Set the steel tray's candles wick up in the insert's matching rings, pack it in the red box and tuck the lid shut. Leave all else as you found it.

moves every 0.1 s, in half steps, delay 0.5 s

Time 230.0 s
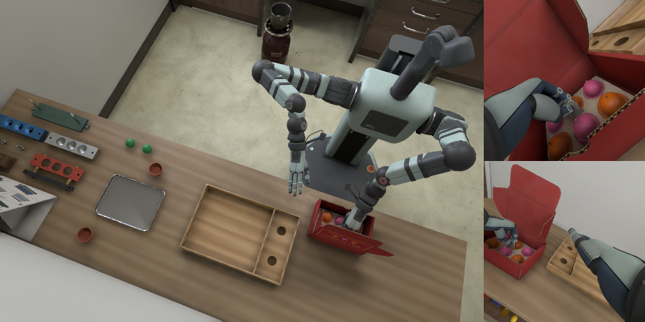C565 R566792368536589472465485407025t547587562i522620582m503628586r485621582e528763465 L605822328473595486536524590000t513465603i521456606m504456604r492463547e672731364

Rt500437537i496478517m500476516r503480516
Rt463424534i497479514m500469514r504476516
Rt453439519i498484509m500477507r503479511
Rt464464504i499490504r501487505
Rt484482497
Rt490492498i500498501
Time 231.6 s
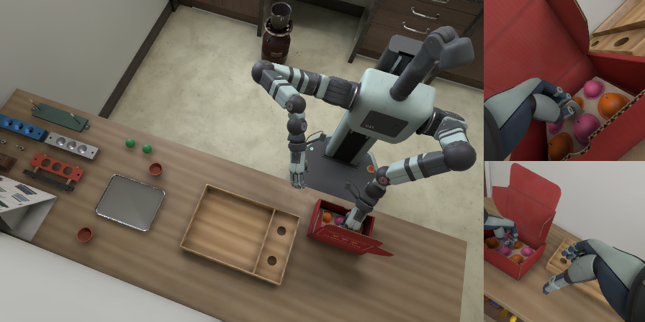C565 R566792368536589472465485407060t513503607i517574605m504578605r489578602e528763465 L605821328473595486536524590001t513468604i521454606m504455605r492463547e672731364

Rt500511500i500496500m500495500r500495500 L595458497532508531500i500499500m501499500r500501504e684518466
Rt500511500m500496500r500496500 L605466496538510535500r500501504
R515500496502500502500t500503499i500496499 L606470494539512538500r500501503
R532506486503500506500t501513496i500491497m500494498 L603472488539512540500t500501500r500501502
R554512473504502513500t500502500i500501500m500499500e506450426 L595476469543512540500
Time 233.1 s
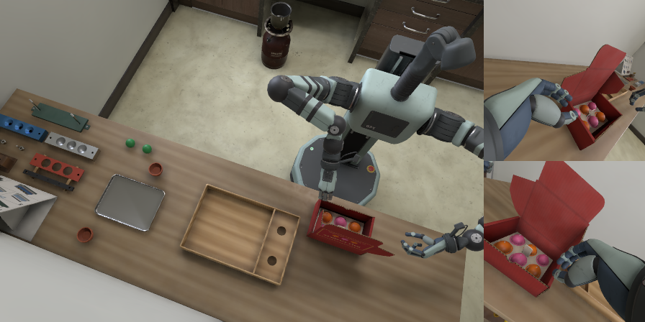C565 R593800351516596479466485407010t513529603i518551605m504553605r489555602e544738424 L654792309423529556554483583018t513476604i520445605m505446605r492466555e746757360

R522522459
R514514474
hold
R500500500
hold
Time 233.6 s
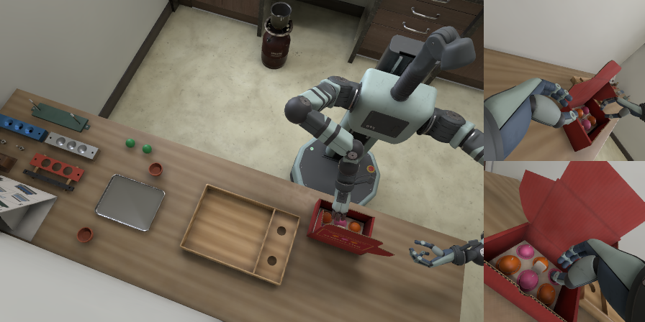C565 R602807336514597480466486407017t513524604i518554605m504555605r489555602e554739409 L657791305422518560558481579018t513476604i520445605m505446605r492466555e744762358

hold
hold
hold
R497500504 L495498503
hold
hold
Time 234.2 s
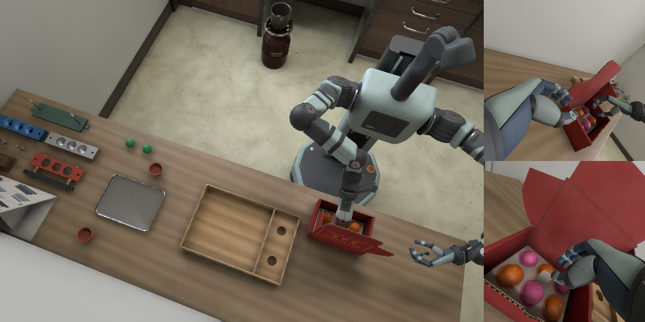C565 R605810331514597480466485407017t513524604i518554605m504555605r489555602e558742403 L657791305422518560557481580018t513476604i520445605m505446605r492466555e744762358

L499498504
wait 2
Lt512497500i500491501m500495502r500500501
Lt532480493i502467498m500476504r500501513
Lt541465481i502451488m500449497r497479540
Lt530453468i501451480m499440484r494436540
Lt503452462i500466478m498451476r494418515
Lt494469474r496432486
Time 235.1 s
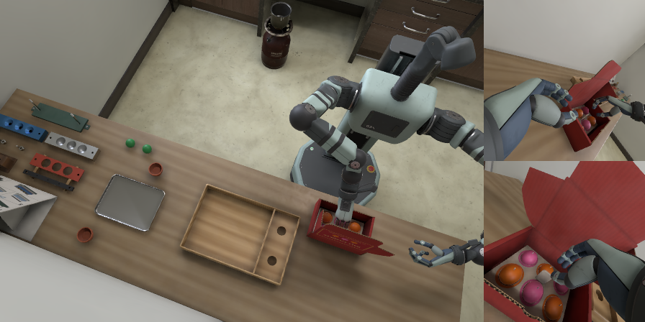C565 R605810331514597480466485407017t513524604i518554605m504555605r489555602e558742403 L657791305422518560557481580018t513476604i520445605m505446605r492466555e744762358

Lt489484487m499490491
Lt494495497i500497497m500497497r500489490
R498502502
R498518498500502500500 Lt498499500
R497534494 Lt499500501
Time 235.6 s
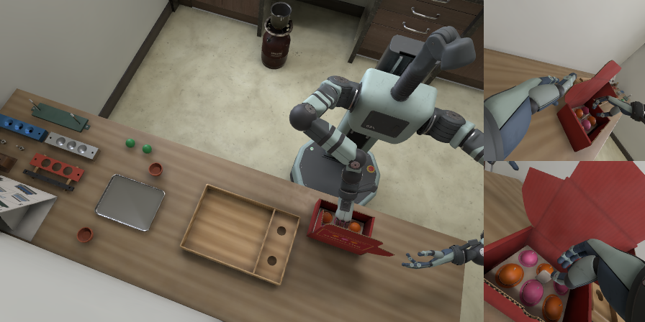C565 R604810331514597479466485407017t513524604i518554605m504555605r489555602e558742403 L657791305422518560557481580029t556422569i522384586m504377591r486398597e744762358

R499542494500502500500 Lt499500500
R499540496500502500500
R498536500
R498528502
R499516504
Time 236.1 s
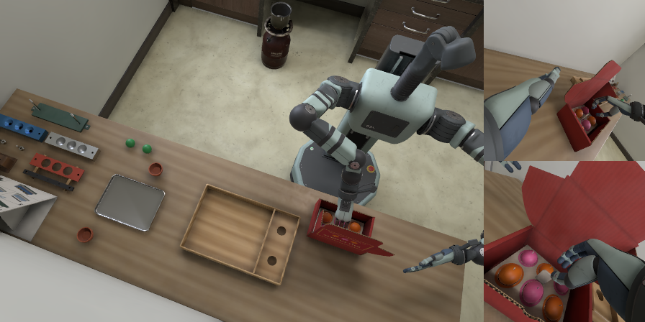C565 R604811331514597479466485407017t513524604i518554605m504555605r489555602e558742403 L657791305422518560557481580025t547413562i522379581m504371586r485379582e744762358

hold
hold
hold
Rt500503500i500498500m500496500r500497500 L495498505
Rt500505500i500496500m500495500r500495500 L491498509
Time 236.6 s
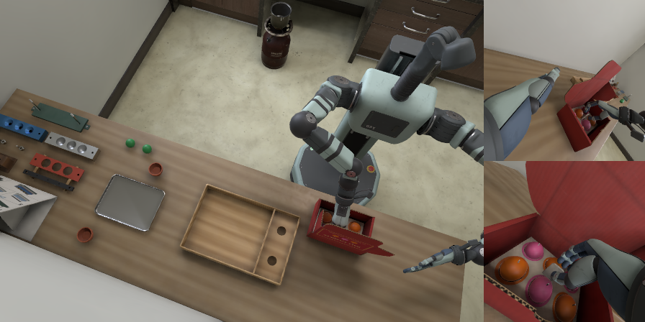C565 R604822329513597480465485408017t513524604i518554605m504555605r489555602e559748399 L657791305422518560557481580025t546413562i522379581m504371586r485378582e744762358

R498498502m500495500 L488498513500498500500
Rt500504500i500496500m500495500r500495500 L488500513
Rt500504500i500496500m500495500r500495500 L488500511
Rt500504500i500496500m500495500r500495500 L488500511
Rt500504500i500496500m500495500r500495500 L488500511500498500500
Rt500499500i500496500m500496500r500495500 L488500511
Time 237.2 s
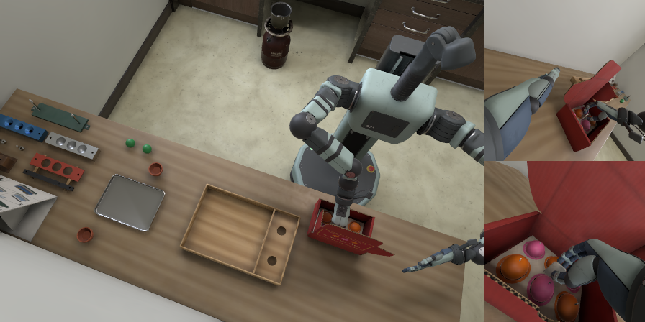C565 R604822329513597480465485407013t513527604i518553605m504552605r489553602e559748399 L656791306422518560557481580025t546413562i522379581m504371586r485378582e744762358

Ri500495500m500499499 L488498511
Rt501508498i500497499m500497498r500496500 L486498510
R499506504t502522491i499491495m500494496 L469498520
R499510504t504532483i499484491m501490495 L454498530
R500514502t505533481i499482490m501488494 L448498541500496502500
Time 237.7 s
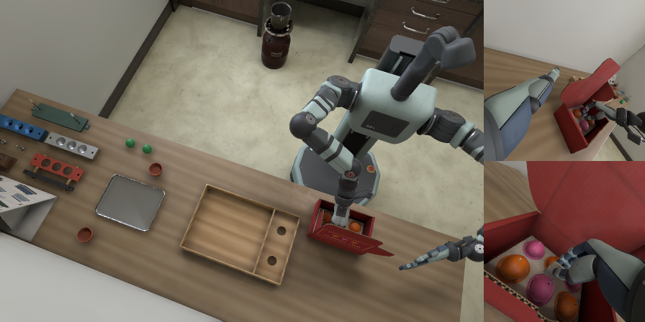C565 R604822329513597480465485407001t513532605i518546605m504545606r489545602e559748399 L653791308421517559556481581025t546413562i522379581m504371586r485378582e745762358

R498516502t504531482m500488493 L455500548500492500500
R498516502 L474500561500486500500
L489500569500482500500
L484498575500476500500
L466498570500474500500r500501501
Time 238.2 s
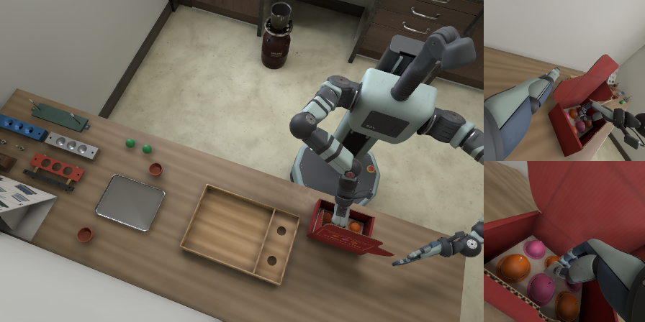C565 R604823329514597479465485408000t513535604i516544605m505544605r489540602e559748399 L646791313421517559556481581025t546413562i522379581m504371586r485378582e743760358

L450498560500474500500
L439500548500474500500e469488476
L431500535500474500500m500501501r501502502e447482460
L424500522500474500500r501501501
L423500506500476500500i501502501
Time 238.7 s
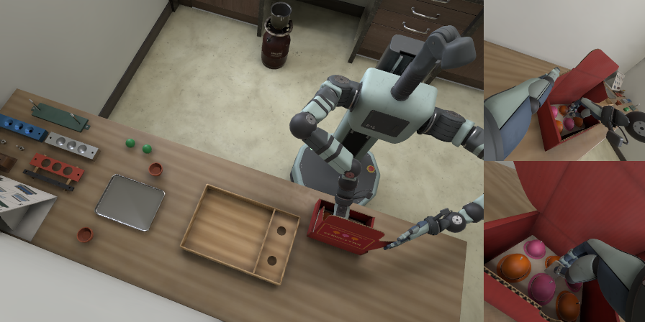C565 R604823329514597479465484408000t513535603i517544605m505544605r489540602e559749399 L640791327413517547544481588025t546413562i522379581m504371586r485377581e750760363

L424500492500476500500m500503503r500499499
L433498477500478500500m500503504
L444500468502482500500m500503504
L456500466502488500500i500500501m500503504
L470500472500490500500i500499500m500503504
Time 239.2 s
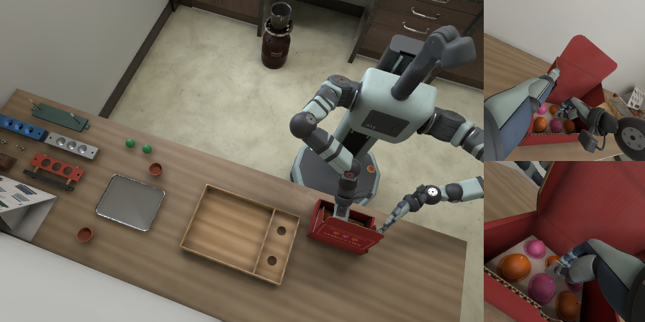C565 R604823329514597479465484408000t513535603i517544605m505544605r489540602e559749399 L623791337404517521518482597027t546413562i522378580m504369583r485379582e735754354

L482500483
hold
hold
L502498502500502500500m501501501
L516500514500508500500
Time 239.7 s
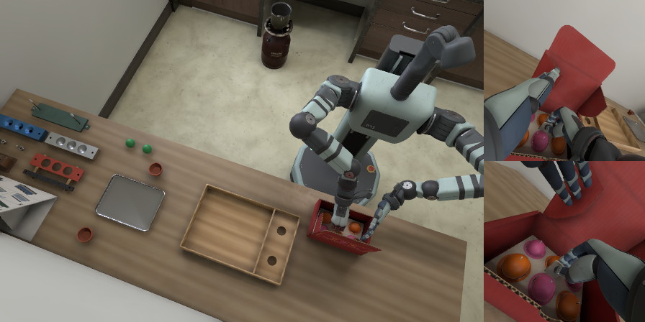C565 R604823329514597478465484408000t513535603i517544605m505544605r489540602e559749399 L609791330402517505502481598025t546413562i523380581m503371586r485378582e718748349

L532500529500514500500
L549500537500520500500m501501500
Rt504529483m500487493 L559498538500522500500
L567498523500526500500m500500499
L572498506500528500500m500499497
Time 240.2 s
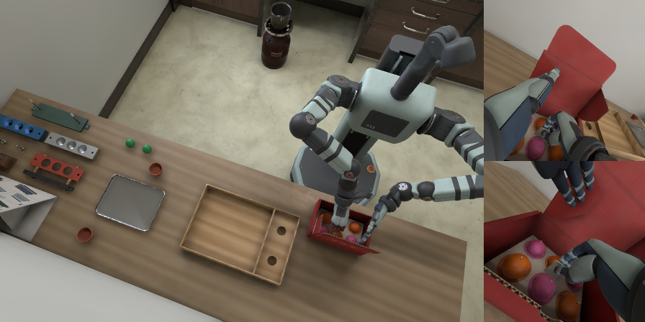C565 R604823329514597478465484408000t513535603i517544605m505544605r489540602e559749399 L608791329402518504501481598024t546413562i523379581m503373588r485378582e718749349

L579498486498528500500m499498497
Rm503488494 L578494476494528497500m499499499
L560482490476522487500m499500501
L534468515455516474500e537494539
Rt503529484m498485492 L516460528444512468500m500499500
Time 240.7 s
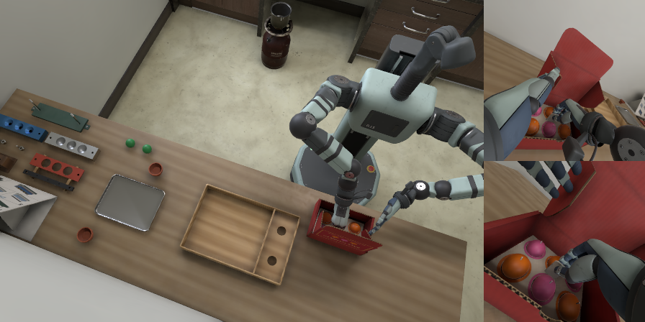C565 R604823329514597478465484408000t513535603i517544605m502544605r489540602e559749399 L621791337404518520517481597024t546413562i523379581m504374588r485378582e735753355

L513458524440512468500
L505458509440512468500m500499499
L495456495442514468500
L486456484442516466500
L483458479442518466500
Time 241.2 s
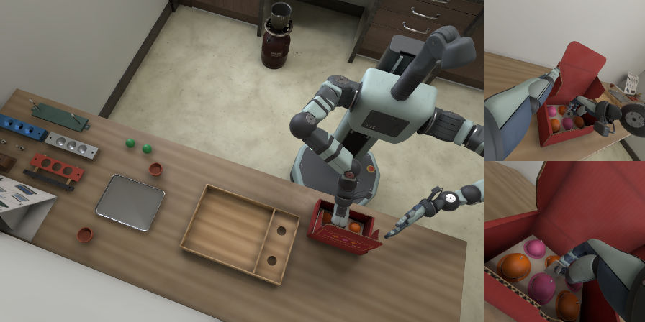C565 R604823329514597479465484408000t513535603i517544605m507545606r489540602e558749399 L638788336412532535535495593024t546413562i523379581m503373587r485378582e753758367

L479460477444518468500
L475464474448518469500
L454472466461514477500
L435484455476508487500
L424498451489502494500
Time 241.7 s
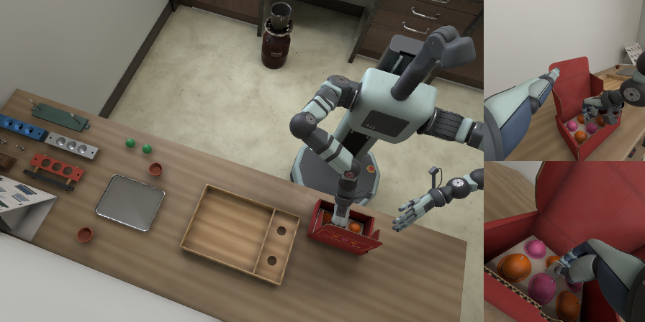C565 R604823329514597478465484408000t513535603i517545605m504544606r489540602e559749399 L640778337430570517550530581025t546413562i523379581m503371586r485378582e752747371

L426504454496500497500
L436504463
L453504471
L476502485
hold
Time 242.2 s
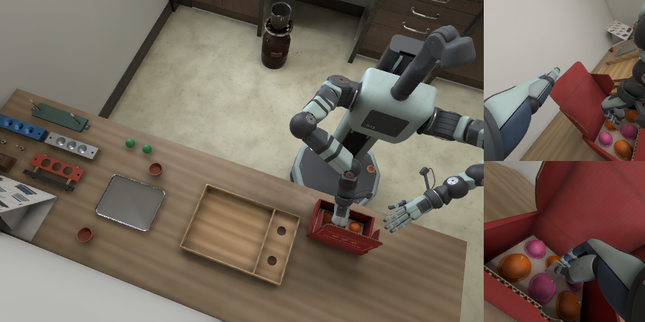C565 R604823329514597478465484408000t513536603i517545605m504544606r489540602e559749399 L631771327450586493568545558025t546413562i523379581m503371586r485378582e737732369

hold
hold
hold
hold
hold
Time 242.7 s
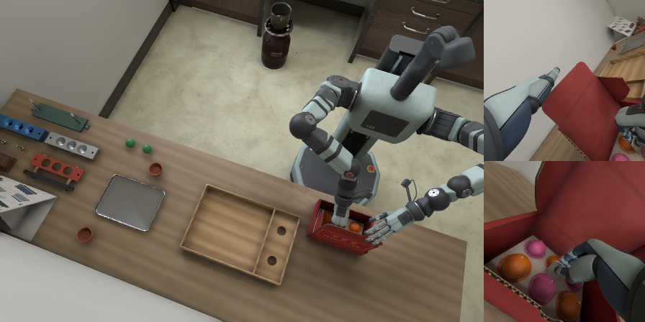C565 R604823329514597478465484408000t513535603i517545605m504544606r489540602e559749399 L617771318451587492569544557025t546413562i523379581m503371586r485378582e722729362

L500500500
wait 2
Rt503528484m501485490 L498500500
hold
R497510504t501515494i500490496m500492496
R497500504500500500500t501500500i500500501m501500500
R498496502t500499500i500501500m501500500r500501500e496506499
R500496502m501500500 Le503508494
R499480506t500500499i500501499m501501500r500502500
R503454510r500502500
R500432526t500496500i500505500m501505500r500506500
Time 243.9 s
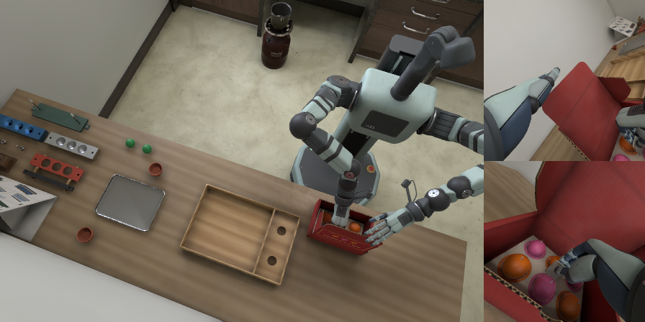C565 R604823329514597479465485408000t512535603i517545605m503544605r489540602e559749399 L617771318451587492569545557025t546413562i523379581m503371586r485378582e722729362

R497426550t500491501i500509500m500510499r500512501
R490430573t500488501i500511500m499512499r500515501
R484440591t500487500i501512500m499511499r500515500
R471446591t500488500i501511500m499510499r501509499e460470571 L498510500
R451446578i501507500m500506500r500509499e446486584 L497526495498502500500
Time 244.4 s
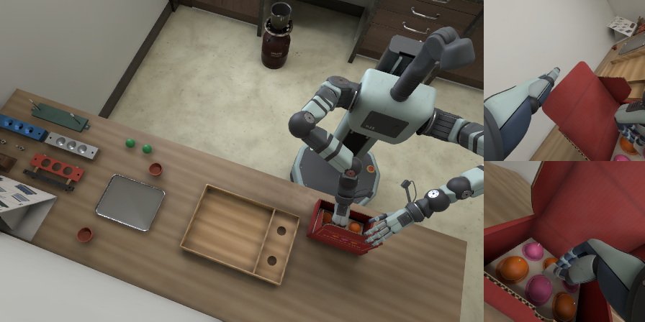C565 R604818330514597479465485408001t513533603i517547605m504547607r489542602e558747400 L617772317451587492569545557025t546413562i523379581m503371586r485378582e722730362

R431442561e436502596 L498530502
R419440546e436518602 L506520519
R415438535m500501500r500501500 L511508536
R411436528 L514502542
R421434503504500499500 L514504542r500501501
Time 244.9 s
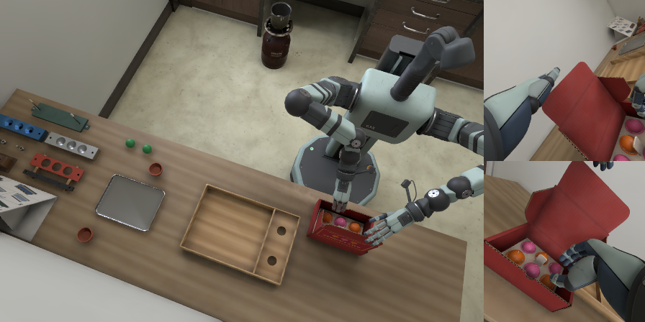C565 R600800350514597478465484408034t512517604i517564605m503563605r490561602e549734420 L617773317451587492569545557025t546413562i523379581m503371586r485378582e722731361

R434432467510498497500e504488515 L515510540500500500500
R450434435515498496500e528462472 L516520534496500501500
R467436417517498496500e545454439 L514536530490500503500
R492450412516498500500e562452416 L513550526487500504500i499501501
R524468412515500506500e577456406 L508562515490500503500m500501501r499502502
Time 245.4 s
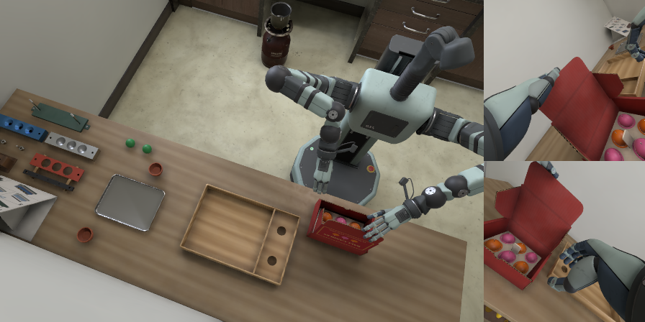C565 R580786360514597478465484408039t512514604i518565605m504565605r489566602e538739441 L618777323451586491569545556025t546413562i523379581m503371586r485378581e725732362

R551486420513500512500 L505572505492500501500r499504506
R568502431510500515500e593464422 L504580501496500497500i497503504m499502503r498506509
R573510437508500515500e596470432 L502572500496498499500i497503504r498507509
R576510446506502515500 L507556511498496500500i498503503m500501502r498504505
R572514457504502513500 L508546513498494500500i500501501m500501501r498503504
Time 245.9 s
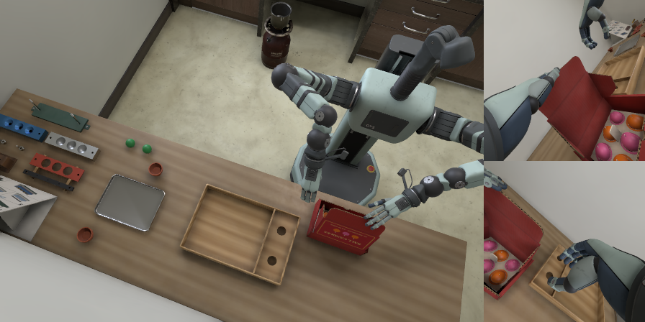C565 R568769345517598491466498406039t512514604i518565605m504565605r489565602e545731434 L621781332447583484567553552027t546413562i524377579m504369583r486375577e730734362

R569522467503500508500 L507544511500496498500r498503503
R558528474 L503538505i501499499m500500499r497504505
R545530480 Lm500501501r497505506
R530520490500500500500 Lr497505506
R512508498 Lm500500501r496505505
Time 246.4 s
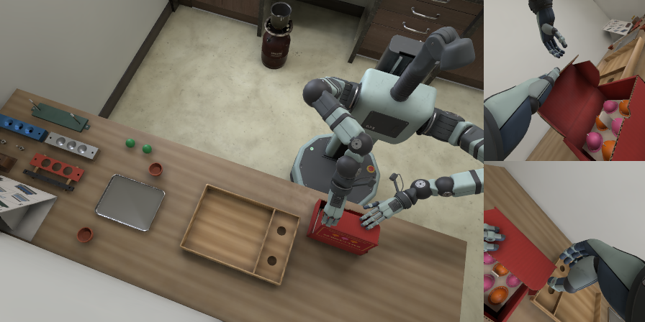C565 R587770325504600502466503406039t512514604i518565605m504565605r489565602e574722410 L622797333446581476565558548025t546413562i522380582m504370585r486376580e729744355

Lr496505505
Lr496506505
Lr496505505
R500500502 Lr497504503
Lr497503502
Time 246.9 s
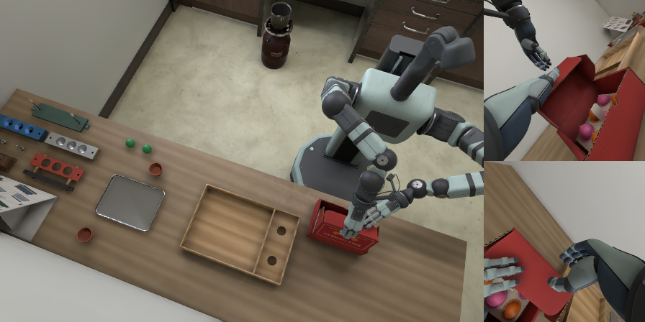C565 R599776319501600503466504406039t512514604i518565605m504565605r489565602e582724404 L623802334446581475565558549025t546413562i523380582m504371586r486377580e729747354

Lr497503501
Lr497502500
R497510504 Lr498501499
R497530504 Lr498500498
R497548504 Lr498499496
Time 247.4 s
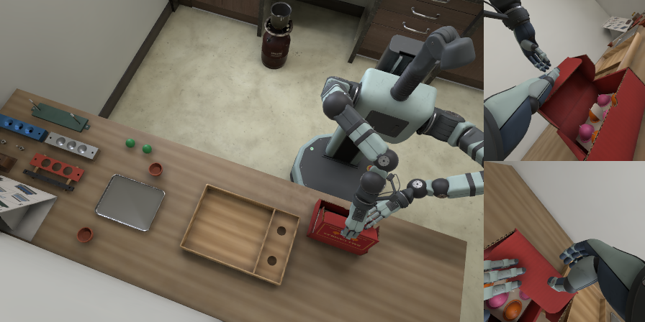C565 R599776319501600503466504406039t512514604i518565605m504565605r489565602e582724404 L623802334446581475565558549025t546413562i523380582m504371586r485380584e729747354

R497552504 Lr498498495
R499548506 L508496503504498499500r498499496
R501536508 L523482507506496497500r499501499
R503524508 L545464508509496495500
R501512506 L566452505511494495500r502498500
